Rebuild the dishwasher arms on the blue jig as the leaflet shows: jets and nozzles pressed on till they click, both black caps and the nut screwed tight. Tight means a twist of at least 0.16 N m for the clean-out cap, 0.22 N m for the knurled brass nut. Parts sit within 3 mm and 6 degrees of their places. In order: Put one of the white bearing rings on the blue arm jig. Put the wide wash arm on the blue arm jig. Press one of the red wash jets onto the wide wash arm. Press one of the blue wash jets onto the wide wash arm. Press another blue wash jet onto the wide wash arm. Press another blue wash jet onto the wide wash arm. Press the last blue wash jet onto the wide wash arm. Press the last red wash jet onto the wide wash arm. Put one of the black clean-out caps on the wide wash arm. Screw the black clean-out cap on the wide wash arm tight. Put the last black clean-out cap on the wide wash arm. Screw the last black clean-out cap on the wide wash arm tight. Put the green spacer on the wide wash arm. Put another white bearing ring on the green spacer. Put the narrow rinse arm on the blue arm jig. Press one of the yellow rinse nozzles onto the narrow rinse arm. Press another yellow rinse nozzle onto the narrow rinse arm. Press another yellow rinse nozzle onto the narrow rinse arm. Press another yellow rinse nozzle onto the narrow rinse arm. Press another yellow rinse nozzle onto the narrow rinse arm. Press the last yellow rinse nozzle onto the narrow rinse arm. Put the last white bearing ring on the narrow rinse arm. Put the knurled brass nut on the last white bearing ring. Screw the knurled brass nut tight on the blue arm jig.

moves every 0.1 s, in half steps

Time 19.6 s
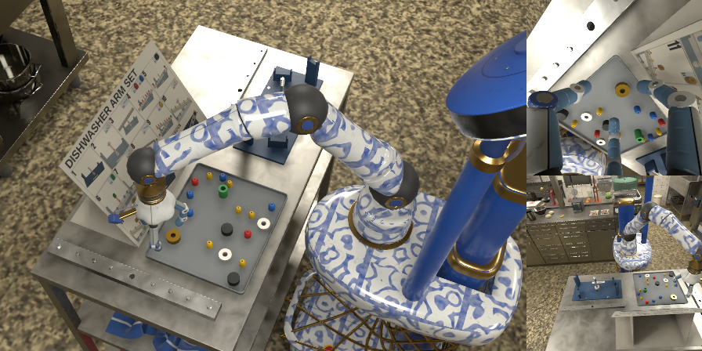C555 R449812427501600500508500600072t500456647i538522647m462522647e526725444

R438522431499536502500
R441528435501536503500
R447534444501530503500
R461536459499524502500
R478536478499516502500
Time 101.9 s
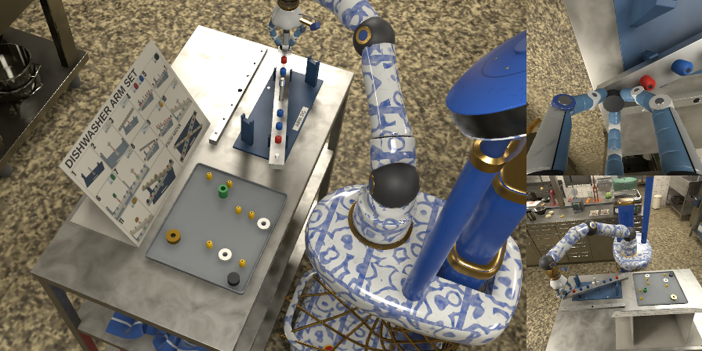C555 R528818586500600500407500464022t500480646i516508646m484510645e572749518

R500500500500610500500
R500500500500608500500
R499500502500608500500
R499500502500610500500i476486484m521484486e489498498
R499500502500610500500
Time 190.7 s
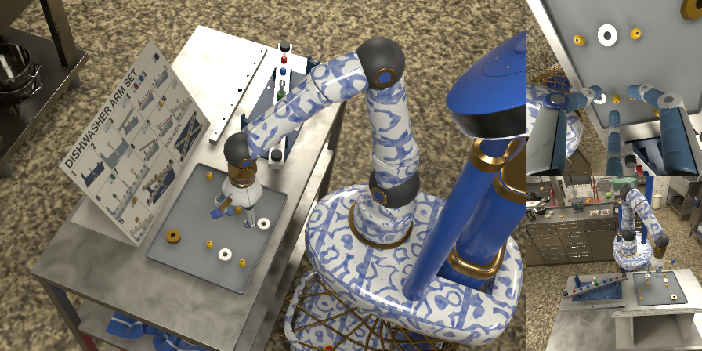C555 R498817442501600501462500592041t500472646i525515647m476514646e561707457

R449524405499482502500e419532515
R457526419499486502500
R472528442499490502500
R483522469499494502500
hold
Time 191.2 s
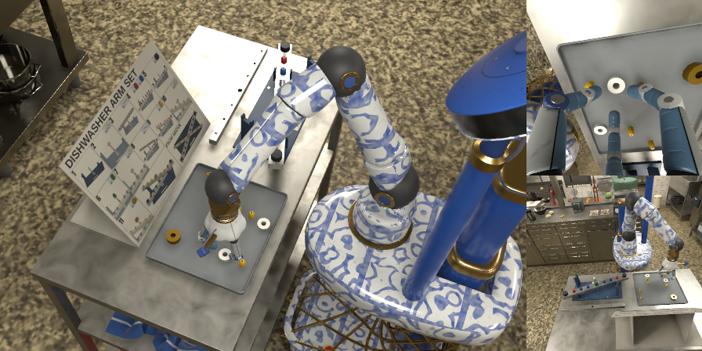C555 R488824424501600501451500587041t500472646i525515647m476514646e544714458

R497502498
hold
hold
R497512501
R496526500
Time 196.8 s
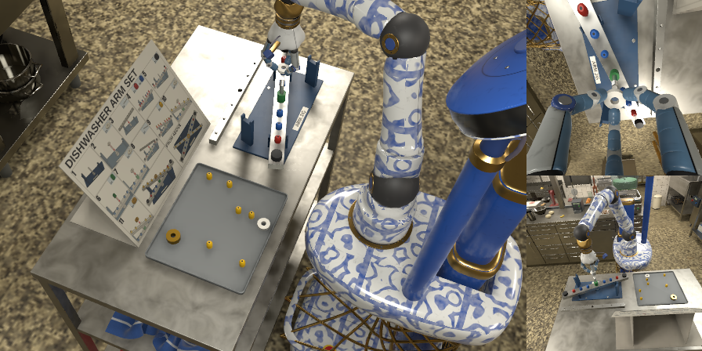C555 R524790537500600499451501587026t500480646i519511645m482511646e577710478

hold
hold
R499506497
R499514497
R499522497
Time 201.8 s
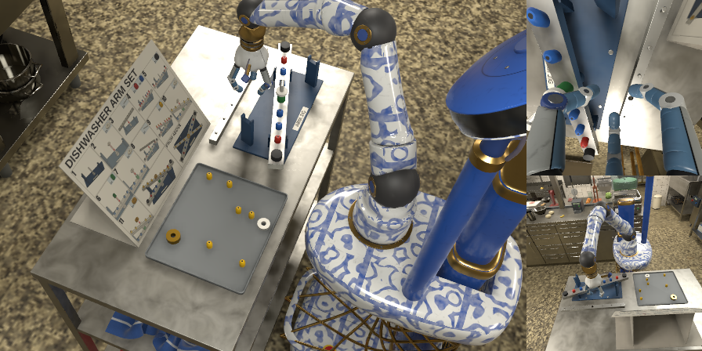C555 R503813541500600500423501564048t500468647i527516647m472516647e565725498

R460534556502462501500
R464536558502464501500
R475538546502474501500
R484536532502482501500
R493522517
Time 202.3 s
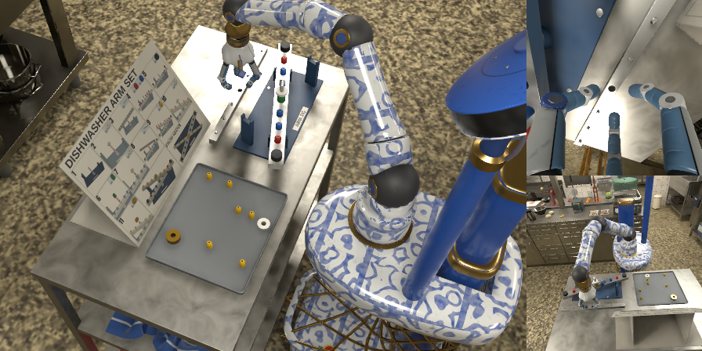C555 R494823555501600499407501538048t500468647i527516647m472516647e557740508

hold
hold
hold
R501510498
R501522498
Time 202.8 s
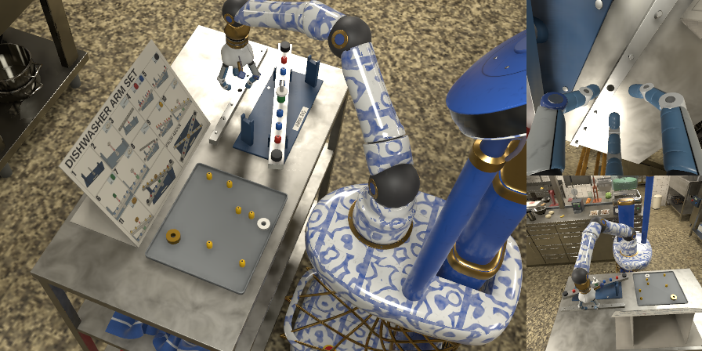C555 R494824555500600500407500537048t500468647i527516647m472516647e556740509

R501530498
R500532500
R500528500
R500522500t500504500i497498500m503498500e504512509
R500516500t500506500i495497500m505497500
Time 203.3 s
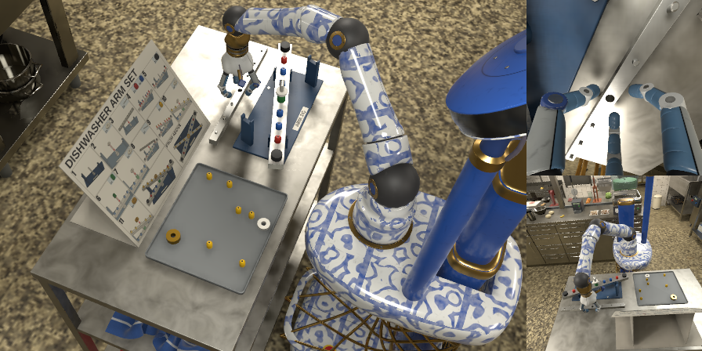C555 R494832555500600500407500537046t500469647i527516647m473516647e556743511

R500510500t500506500
Rt500506500i495497500m505497500
Rt500506500i495497500m505497500
Rt500501500i495497500m505497500
R500500500i495497499m505497499
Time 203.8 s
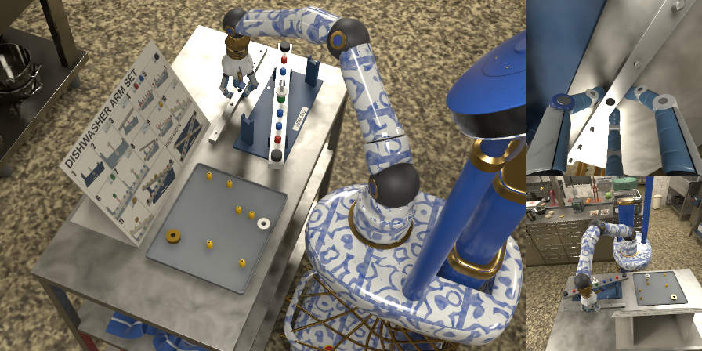C555 R494833555500600500407500537031t500476648i520512647m480512647e556744511

Ri494496499m500499499
Rt500500499
Ri495496500m499500500
Ri495496499
Ri495496499
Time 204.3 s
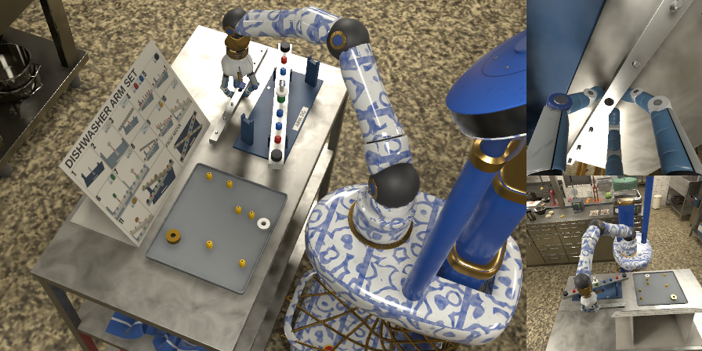C555 R494834555500600500407500537028t500474647i515510648m480511647e556744511

Ri498498499
Rt500510496i489492493m511494495
Rt500519492i479486486m522488488
Rt500525488i473482479m526485482
Rt500525488i480483484m517486488
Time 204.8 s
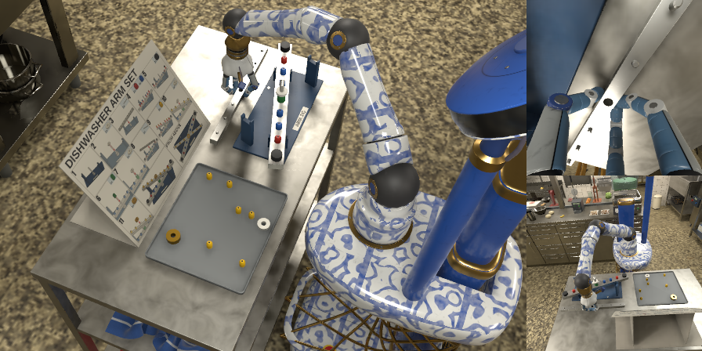C555 R494834555500600500407500537014t500476646i504508643m493508641e556744511

Rt500526487i485482487m516487488
Rt500524488i481483484
Ri481483483
hold
R500494500
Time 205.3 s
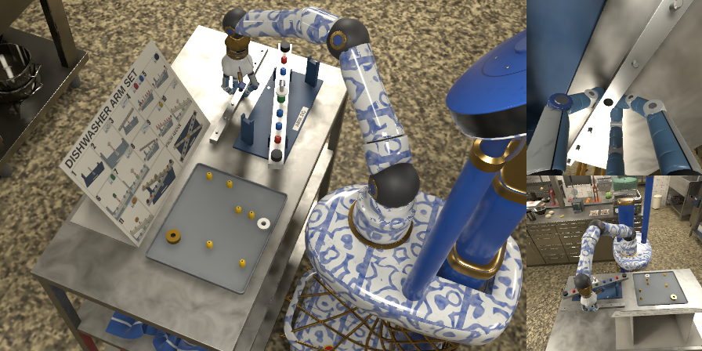C555 R494834555500600500407500537013t500476646i504508643m493508642e556744511

R500478500
R500454500
R504430498
R510414494
R520410493500508500500
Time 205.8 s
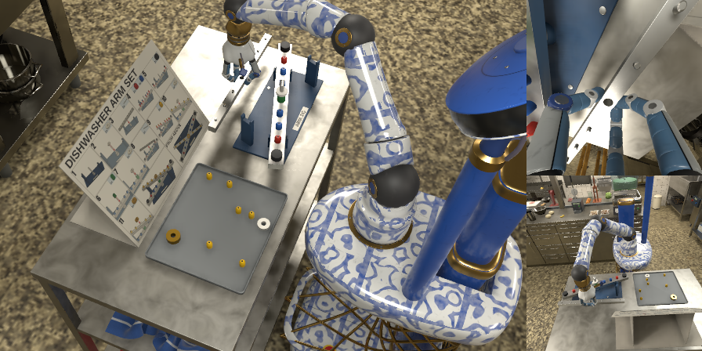C555 R495818554500600500407500538013t500476646i503508643m493508642e558738508

R528414488500516500500
R537424484498520499500
R543432481498520499500
R554440478498522499500e544454465
R564446475500524500500e549454459
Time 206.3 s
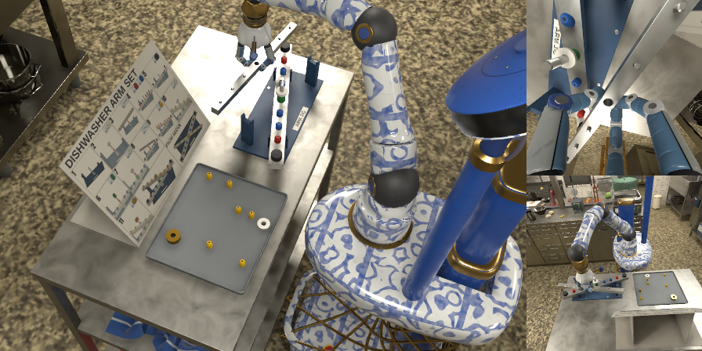C555 R507800550500600500416500554013t500476646i503508643m492508642e567725499

R572450472500524500500e550452450
R571454470498520499500e544452445
R558470476498514499500
R537488484
R516498493
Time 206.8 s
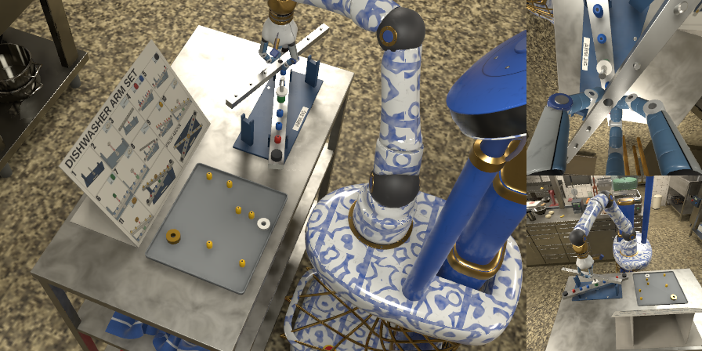C555 R521793544499600501424499564013t500476646i503508643m492508642e577715487

R504500498498500499500
hold
hold
R504498493499498497500
R504500486498498496500
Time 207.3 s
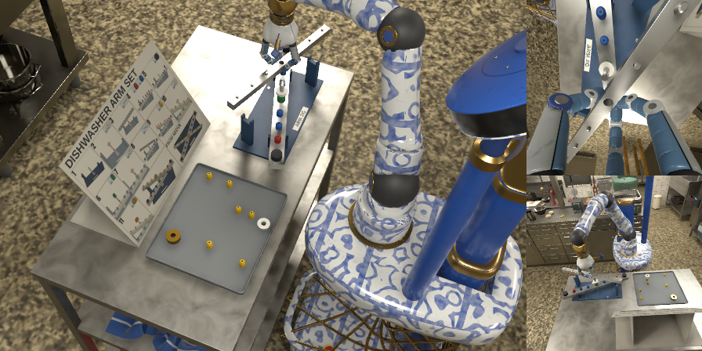C555 R521793543501600500423501564013t500476646i503508643m492508642e577715487

R504500481498498496500
R504502481498496496500
R506504482498496496500
R505506484498498496500
R502508489
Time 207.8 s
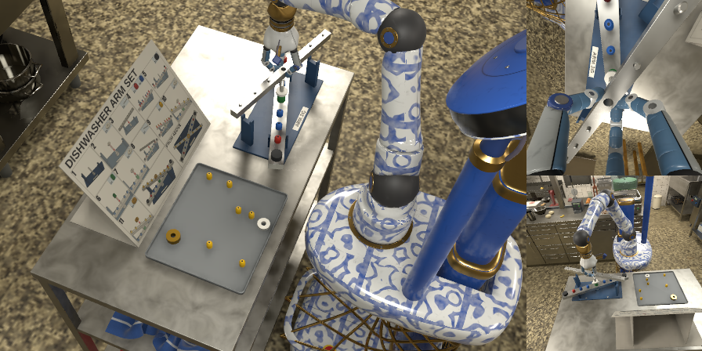C555 R523795538504600498422504562013t500476646i503508643m492508642e577714485

R500510496
R500508500
R500504500
Ri482482482
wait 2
R502500501
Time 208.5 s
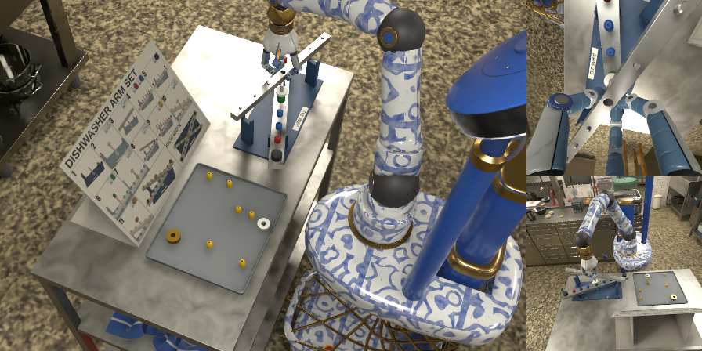C555 R522797538504600498422505562013t500476646i503508643m492508642e577714485

R500504500
R501508498
R501508498
R500508500
R500508500
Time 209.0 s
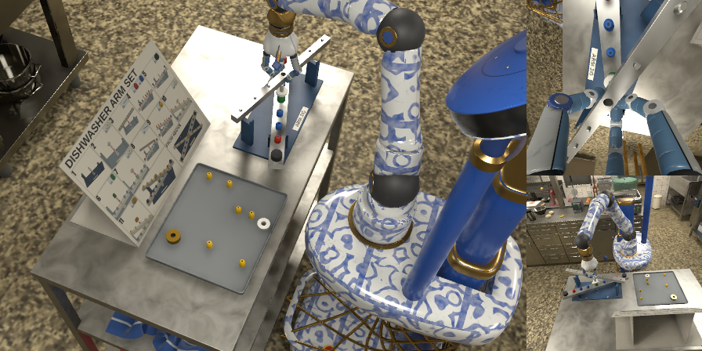C555 R522799538504600498422505562013t500476646i503508643m492508642e576714486

R500506500
hold
hold
hold
R500508500500498500500
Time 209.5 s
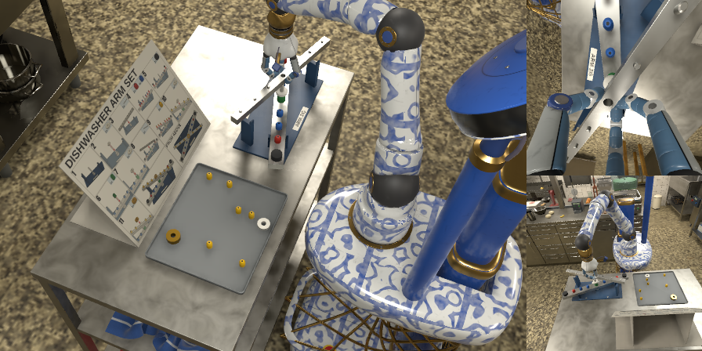C555 R522800538504600498422504562013t500476646i503508643m492508642e576714486

R500518500
R500524500
R501522498
R501518498
R500516500
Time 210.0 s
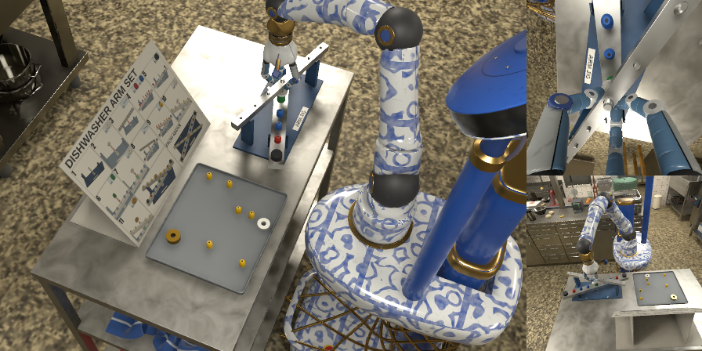C555 R522806538504600498421504562013t500476646i503508643m492508642e576716488

R500514500i483481482
R500510500
R500508500
R500506500
hold
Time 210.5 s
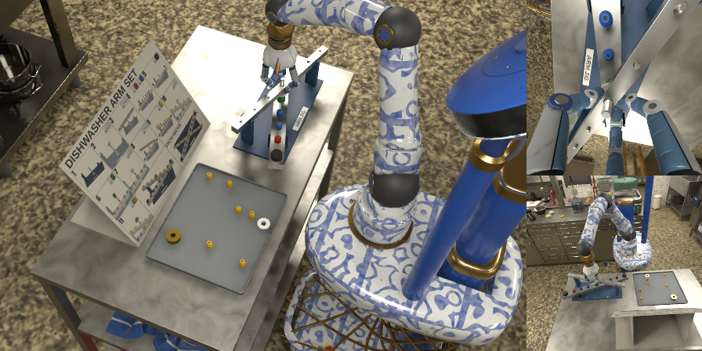C555 R522809538504600498421504561013t500476646i503508643m492508642e576716489

R501500498
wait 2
Rt500519492i486485487m512490491
Rt500506498i495494497m504496498
Rt500499500i501500500m499500500
R502500501t500499500i501501500m499501500
Rt500499499i501501499m499501499
Rt500498500i502500500m498501500
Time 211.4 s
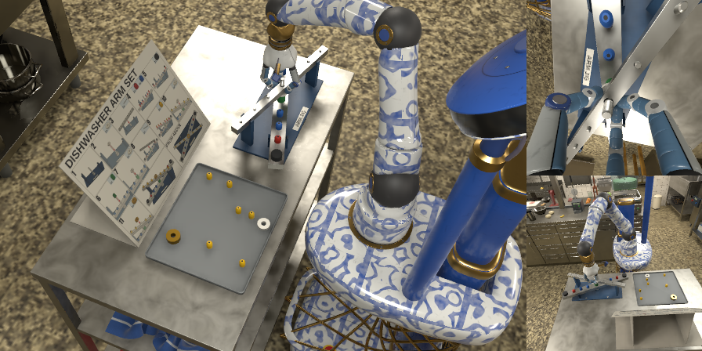C555 R523809538504600498421504562019t500473646i505510644m490510642e576716489

Rt500495500i507502501m493503501
Rt500491500i520507502m487505503
Rt500493500i523509502m486505503
Rt500498500i516505502m489504503
R498496499t500504500i500496501m499499502
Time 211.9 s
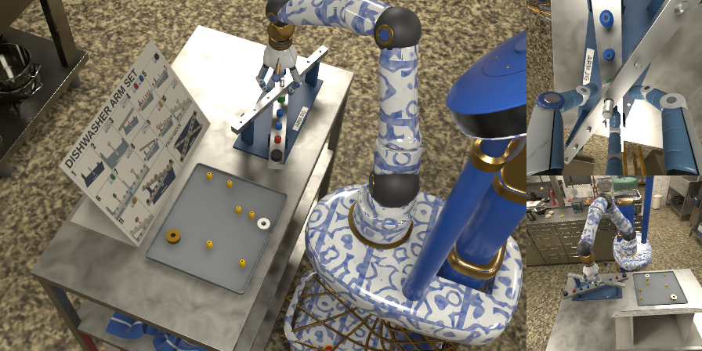C555 R523809538504600498421505562048t500466647i527517646m475515646e576716489

R499476497t500510500i492493501m505496501
R499456495500498500500t500512500i491494500m503497500
R497448482500494500500t500508500i495497500m504497500e510486476
R493450468500490500500t500505500m504498500
R490462450499486502500t500502499i496498499m504498499
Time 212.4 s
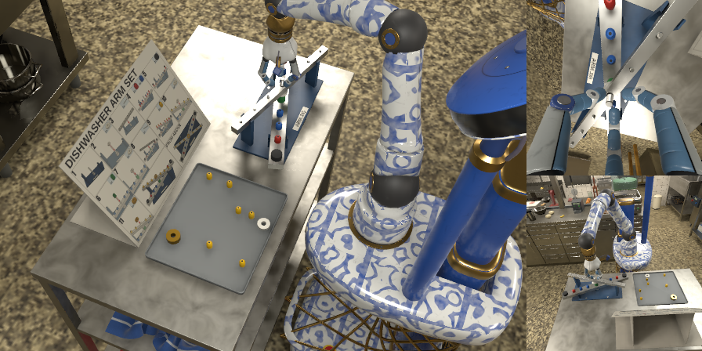C555 R522799534504600498419504558028t500478647i518510647m481511647e577713484

R487476432499482502500t500506497i491495496m509495496
R482490415499478502500t500502499i498499499m502499499
R476500403499476502500t500504499i496498498m504498498
R467508397499472502500t500505499i495497498m505497498
R460510398499470502500t500504499i495497498m505497498
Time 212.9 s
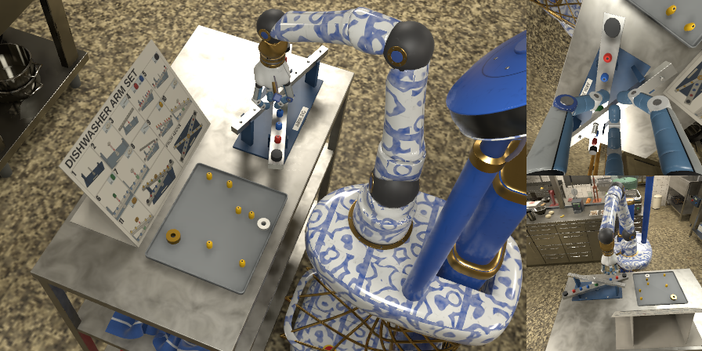C555 R515798509502600499407502538011t500485644i510506643m489507643e576707468

R450512399499468502500t500496502i506503503m495503503
R443512404499468502500e487500495
R436512412499470502500
R434514419496470502500
R439520434498474503500i501501500
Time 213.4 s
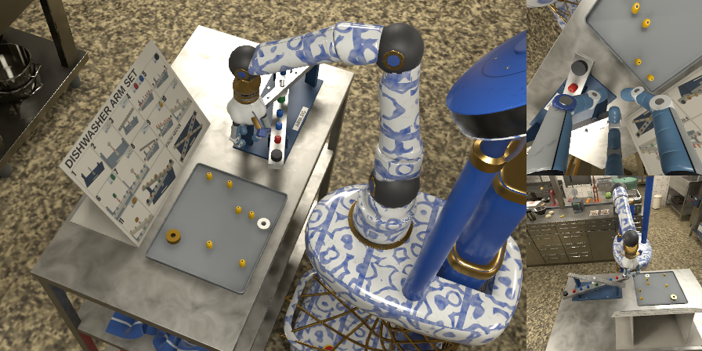C555 R499801486502600499401502510023t500480646i517510647m483510647e571707467

R448530446499478502500
R458542457499482502500
R467554465499482502500
R477566475501482503500
R484572484501484503500
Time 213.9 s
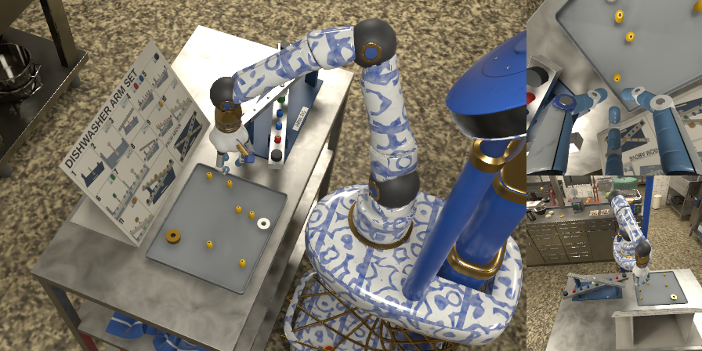C555 R489815476501600500400501493024t500480647i517510647m483510647e561713476

R492566490499488502500e471524534
R499554497499490502500e479520527
R502530501e490510513
Re499502502
R500500500
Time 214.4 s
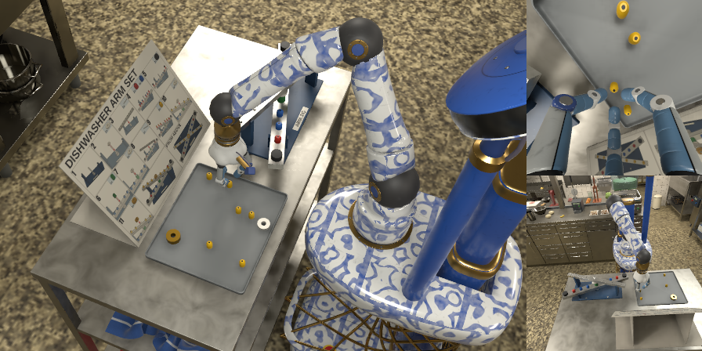C555 R489825475500600500401500488024t500480647i517510647m483510647e555717481

hold
R500502500
R501510498
R504520498
R503528499
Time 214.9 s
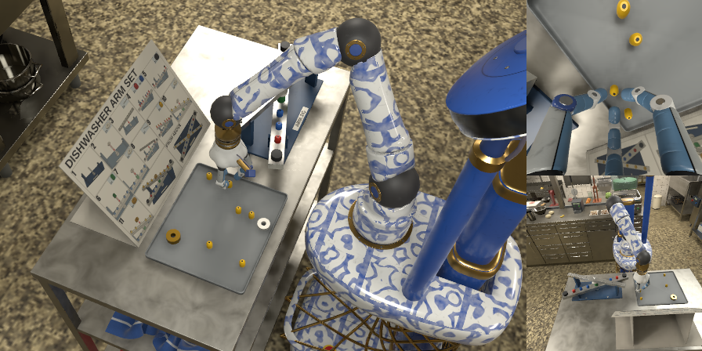C555 R489827475500600499401500488024t500480647i517510647m483510647e555717482

R500530500t500503500i498499500m502498500
R500526500t500505500i496497500m504497500
R501520498t500505500m504497500
R503512499t500505500i496497500m505497500
R500502500t500505500i495498500m505498500
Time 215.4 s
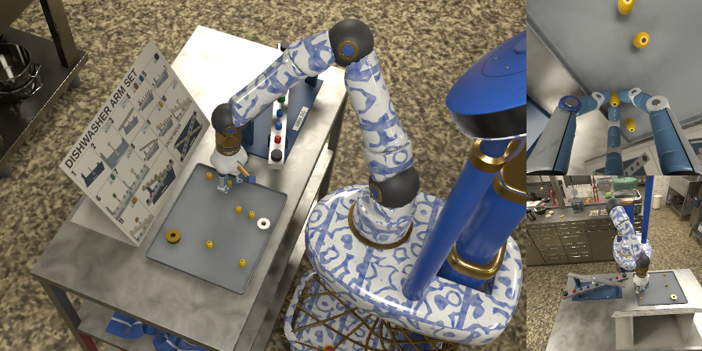C555 R489833475500600499401500488013t500486647i513507647m487507647e551720483

Rt500505500i498499500m505497500
Rt500505497i493496496m507496496
Rt500510493i485491490m515491490
Rt500515491i479488486m520488485
R500496500i480489487
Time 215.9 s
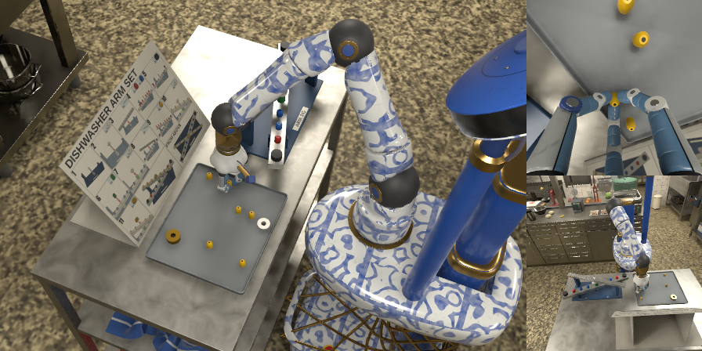C555 R489833475500600500401500488009t500488646i512506646m489506646e552720483

R500476500m519490487
R501452505
R504432516
R508420530e546476485
R510416546e549478487
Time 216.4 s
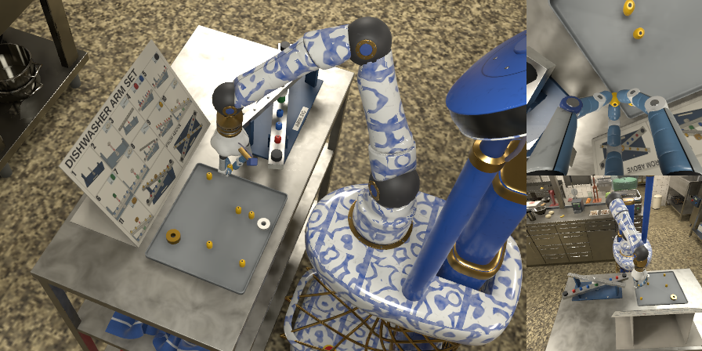C555 R490817480500600500401500488009t500488646i512506646m489506646e559715480

R515418557e547482488
R519420571e541484489
R521424579e535490495
R520432581e529496503
R520442577501500498500e521500508
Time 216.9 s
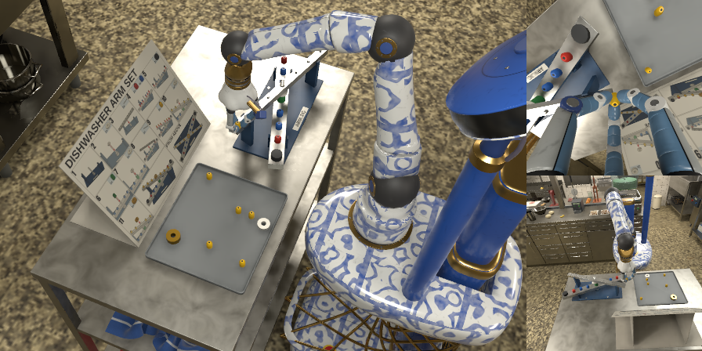C555 R495797498499600499401499488009t500488646i512506646m490506646e569711477

R516466560
R509490536
R503500518
hold
hold
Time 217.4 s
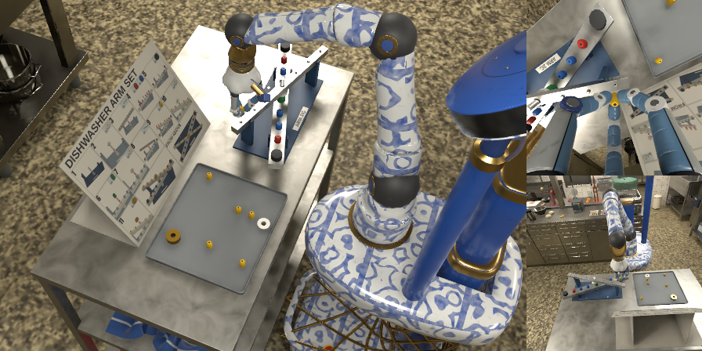C555 R497795505500600500401500488009t500488646i512506646m490506646e571712479

hold
R499510497501500503500
R498518496500500504500
R498524496500500504500
R498526499
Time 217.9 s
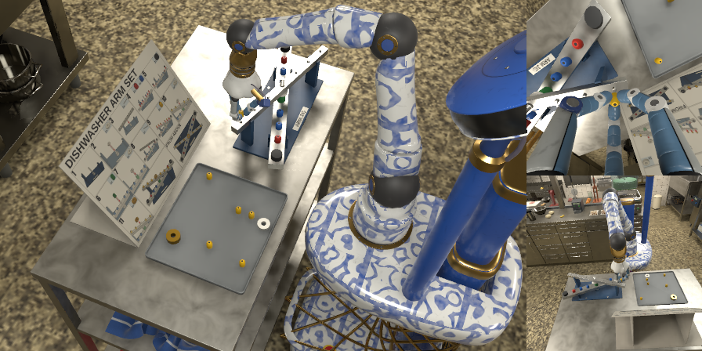C555 R497799505498600500401498488009t500488646i512506646m490506646e571712480

R500526500
R500520500
R500516500
R500514500
R500514500
